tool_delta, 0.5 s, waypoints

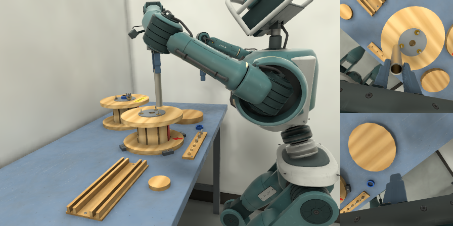R 170 205 1355, 0 100 0, 73 0 68, 0. L -54 104 962, 0 100 0, -26 0 96, 25. Base. Camera 424, -1 28 96, 100 5 0

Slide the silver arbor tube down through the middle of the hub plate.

R500500500500500500500 L518561521499500481475
